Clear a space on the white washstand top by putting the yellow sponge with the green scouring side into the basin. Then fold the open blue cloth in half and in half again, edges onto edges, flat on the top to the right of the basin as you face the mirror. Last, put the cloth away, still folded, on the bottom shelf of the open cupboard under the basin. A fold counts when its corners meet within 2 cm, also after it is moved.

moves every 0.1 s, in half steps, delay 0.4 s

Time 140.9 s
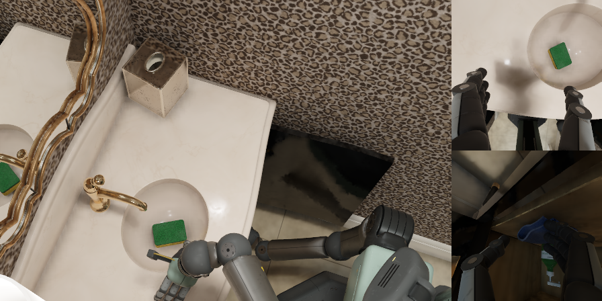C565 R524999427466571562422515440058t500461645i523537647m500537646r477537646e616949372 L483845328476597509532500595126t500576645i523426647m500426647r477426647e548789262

R503480498
R501478495
R499478491e506502491
R496480486e502502487
R494486478
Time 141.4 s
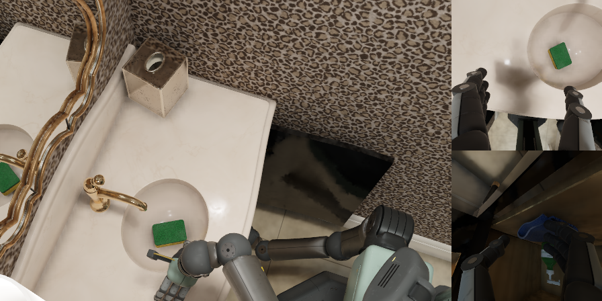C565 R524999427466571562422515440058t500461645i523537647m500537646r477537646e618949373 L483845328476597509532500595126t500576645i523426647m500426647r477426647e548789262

R495492477
R499496482
R498498489
hold
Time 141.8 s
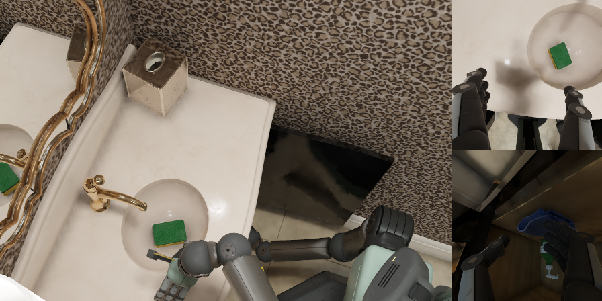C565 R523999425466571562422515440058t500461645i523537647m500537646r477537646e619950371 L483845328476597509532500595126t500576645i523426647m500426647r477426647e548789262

hold
R502498499
hold
R499500505
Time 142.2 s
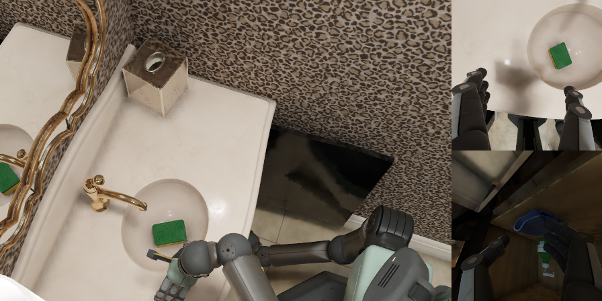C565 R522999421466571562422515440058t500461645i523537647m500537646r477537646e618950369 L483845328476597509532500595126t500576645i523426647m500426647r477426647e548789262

R492500517500498500500
R488502526
R489506532
R491508527
R496510512
R498512501
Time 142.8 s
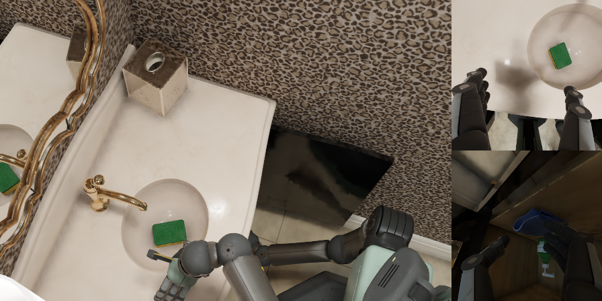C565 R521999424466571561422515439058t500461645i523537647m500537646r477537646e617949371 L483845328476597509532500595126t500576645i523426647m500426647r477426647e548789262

R500514496
R500514496
R501514497
R501510497
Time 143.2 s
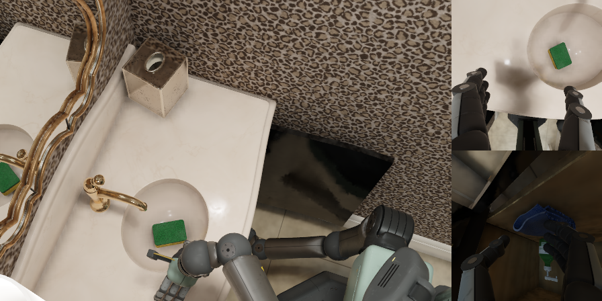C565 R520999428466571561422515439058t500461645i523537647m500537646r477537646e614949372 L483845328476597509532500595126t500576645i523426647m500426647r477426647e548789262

hold
hold
hold
hold
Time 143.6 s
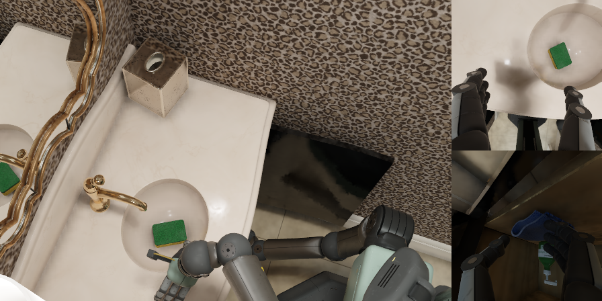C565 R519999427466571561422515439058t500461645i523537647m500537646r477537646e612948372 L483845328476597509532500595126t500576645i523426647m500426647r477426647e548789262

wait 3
R501494502
R500486500
R500476504
R500468512
R502470529
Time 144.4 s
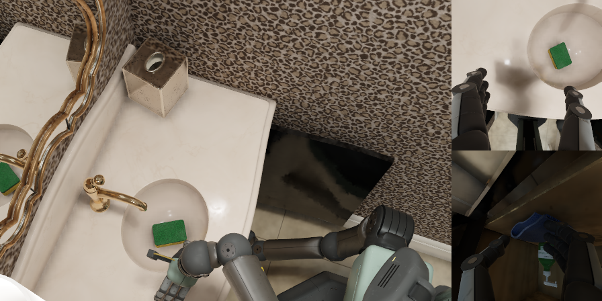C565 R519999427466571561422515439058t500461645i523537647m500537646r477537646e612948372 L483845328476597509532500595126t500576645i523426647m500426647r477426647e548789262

R501476551
R500484561
R501492560
R502502546
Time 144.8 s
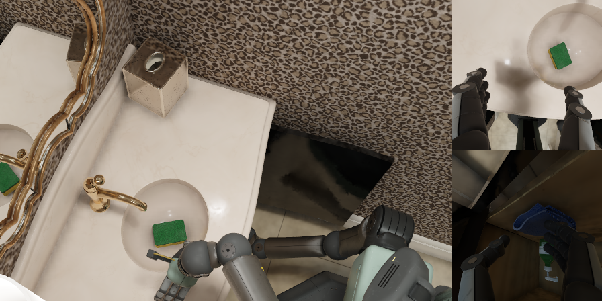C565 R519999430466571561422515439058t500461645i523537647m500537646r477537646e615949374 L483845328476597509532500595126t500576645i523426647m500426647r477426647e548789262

R502508529
R499514514
R502518511
R501518509
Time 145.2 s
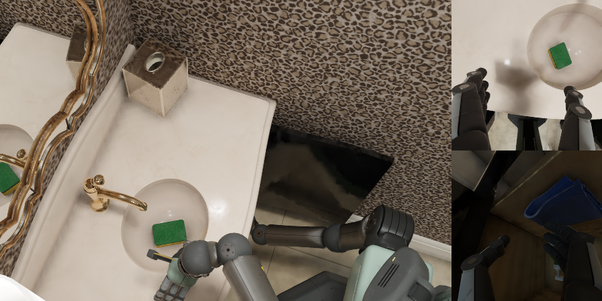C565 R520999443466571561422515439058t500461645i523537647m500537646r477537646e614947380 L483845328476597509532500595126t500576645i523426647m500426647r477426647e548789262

R500518507
R499514503
R500506500
hold
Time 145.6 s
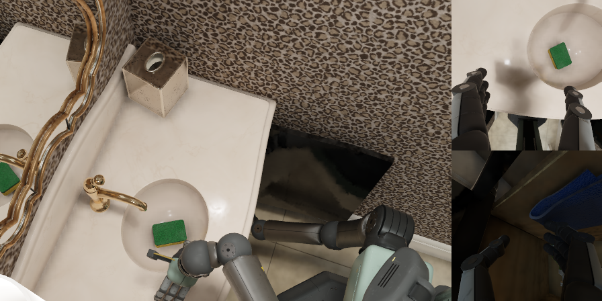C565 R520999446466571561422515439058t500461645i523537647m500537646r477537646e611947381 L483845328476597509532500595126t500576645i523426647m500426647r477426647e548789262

hold
hold
hold
hold
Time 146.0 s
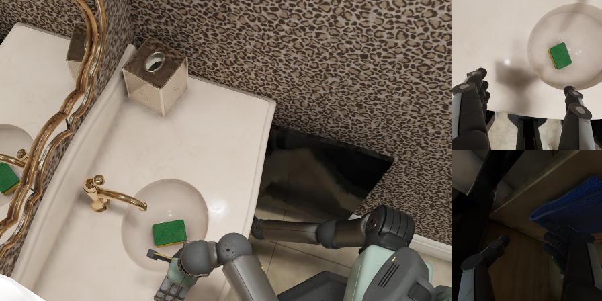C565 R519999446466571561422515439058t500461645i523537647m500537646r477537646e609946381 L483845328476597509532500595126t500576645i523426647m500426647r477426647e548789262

hold
R500492500
R503484501
R503474498
R503468493
R503470477
R506478456
R509490438
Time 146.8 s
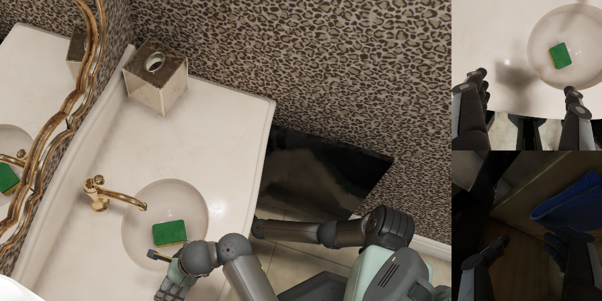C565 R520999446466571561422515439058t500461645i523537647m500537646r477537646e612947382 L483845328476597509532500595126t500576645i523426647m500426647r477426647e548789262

R509498427
R507504428
R507508438
R503506451
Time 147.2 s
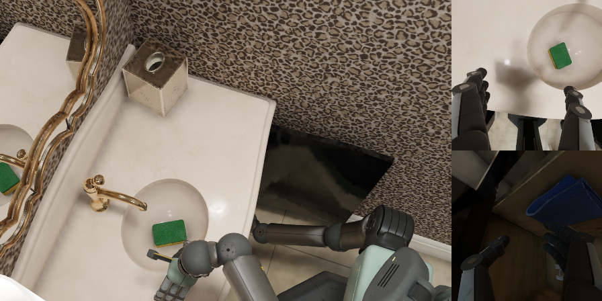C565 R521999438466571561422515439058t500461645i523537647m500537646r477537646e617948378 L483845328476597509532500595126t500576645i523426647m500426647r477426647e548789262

R501502467
R501500483
hold
hold
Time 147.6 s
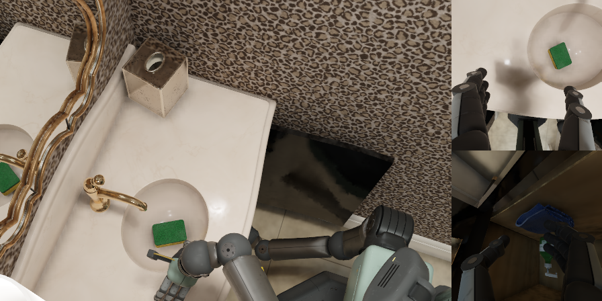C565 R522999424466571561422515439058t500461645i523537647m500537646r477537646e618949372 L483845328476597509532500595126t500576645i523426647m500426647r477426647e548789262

hold
R504500495500496504500t500497500i500504500m500504500r500504500
R506504491503490510500t500493500i500507500m500507500r500507500
R512506486505484516500t500490500i500510500m500510500r500511500e546502498
R513506483504478518500t500488500i500511500m500511500r500512500e555502502
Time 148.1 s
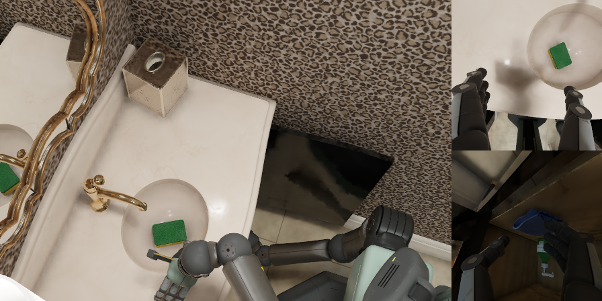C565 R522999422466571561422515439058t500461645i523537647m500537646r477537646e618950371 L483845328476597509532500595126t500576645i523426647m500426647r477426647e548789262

R515510479505476520500t500487500i500512500m500512500r500512500e557500510
R515510479505476523500t500487500i500512500m500512500r500512500
R514510477506474525500t500488500i500511500m500511500r500511500
R515510479507474524500
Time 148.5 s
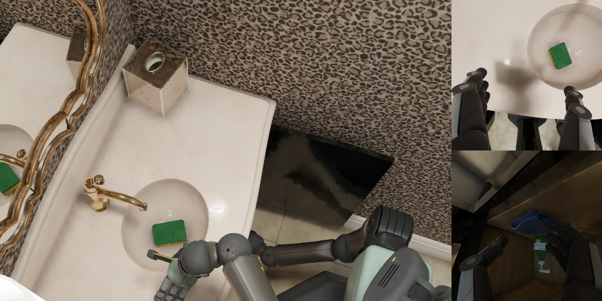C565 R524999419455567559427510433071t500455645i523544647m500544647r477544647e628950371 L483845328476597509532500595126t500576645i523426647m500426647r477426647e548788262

R515510479505476520500
R514510480504478518500
R511506487503484517500
R507504489502488511500
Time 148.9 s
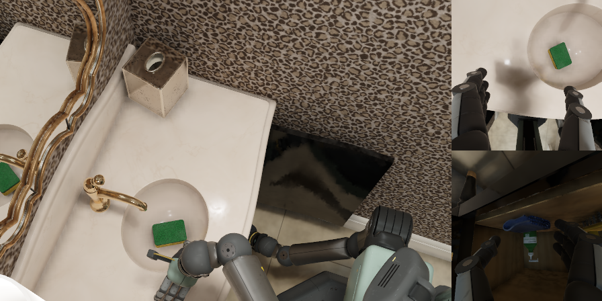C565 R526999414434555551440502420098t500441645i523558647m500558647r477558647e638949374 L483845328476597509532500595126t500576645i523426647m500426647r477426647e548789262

R504500495
R502498499501498502500
hold
hold
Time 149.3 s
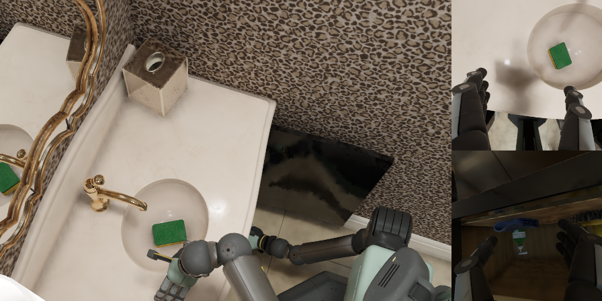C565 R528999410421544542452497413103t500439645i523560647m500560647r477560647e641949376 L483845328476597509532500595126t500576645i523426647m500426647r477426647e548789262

hold
hold
R509494492499500494500
R519490481496500486500
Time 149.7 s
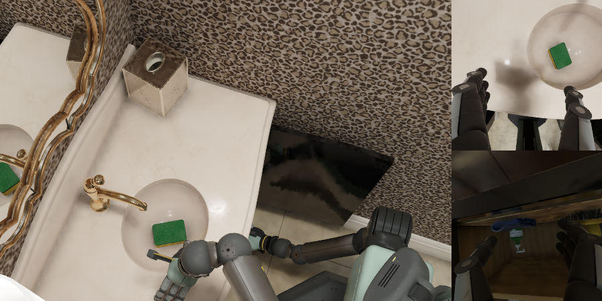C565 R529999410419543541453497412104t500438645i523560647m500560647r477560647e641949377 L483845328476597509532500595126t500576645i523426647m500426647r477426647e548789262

R530486472495502480500
R537480464493502474500
R541478459493500469500
R542478458493500469500
R540480462492502472500
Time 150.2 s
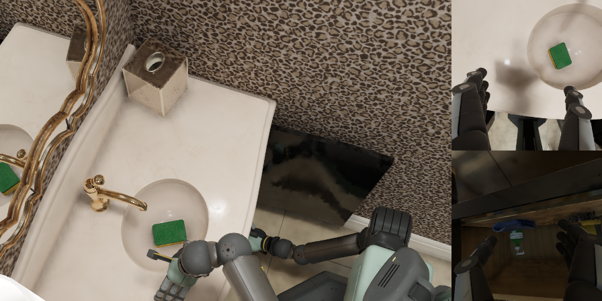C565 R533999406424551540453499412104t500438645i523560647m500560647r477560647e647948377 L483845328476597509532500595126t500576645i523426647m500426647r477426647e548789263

R537480464493502474500
R527484472494502478500
R519490481496500486500
R511494491498500492500
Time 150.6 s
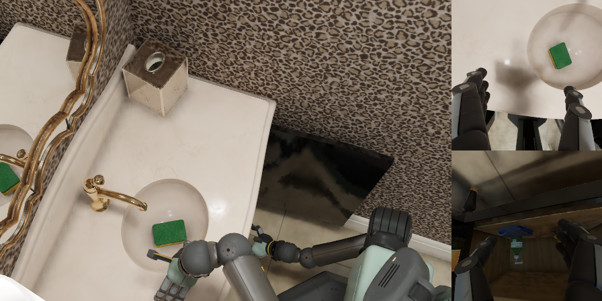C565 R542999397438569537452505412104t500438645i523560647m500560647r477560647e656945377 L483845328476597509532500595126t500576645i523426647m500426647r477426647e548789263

hold
hold
hold
hold
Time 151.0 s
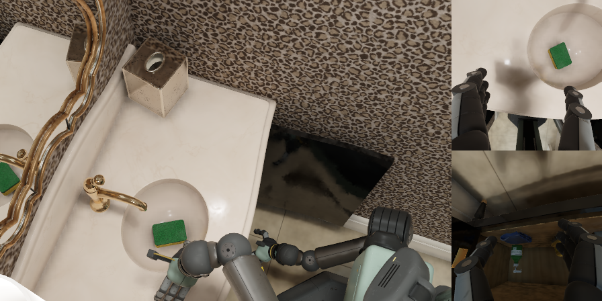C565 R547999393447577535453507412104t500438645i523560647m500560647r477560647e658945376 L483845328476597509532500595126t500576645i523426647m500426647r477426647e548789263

hold
R497500499
hold
hold
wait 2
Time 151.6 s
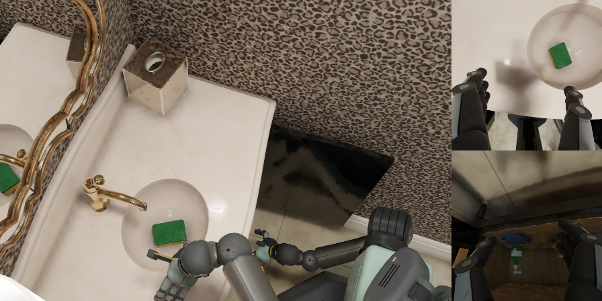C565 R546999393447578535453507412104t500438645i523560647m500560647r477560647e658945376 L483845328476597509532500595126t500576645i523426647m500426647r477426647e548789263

hold
hold
hold
hold
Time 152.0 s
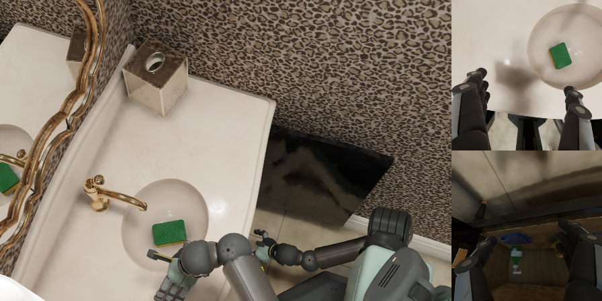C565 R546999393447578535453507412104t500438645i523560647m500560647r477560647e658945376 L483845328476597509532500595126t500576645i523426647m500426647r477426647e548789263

hold
hold
hold
hold
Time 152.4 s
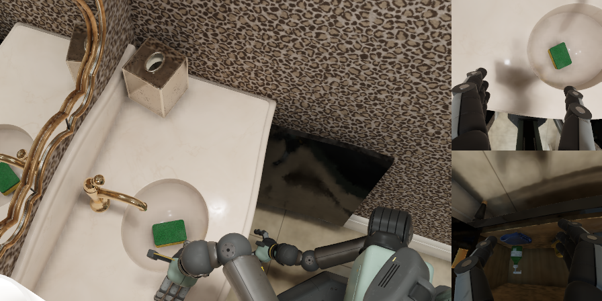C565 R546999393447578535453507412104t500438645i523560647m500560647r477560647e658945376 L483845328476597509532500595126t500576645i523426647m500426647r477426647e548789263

done
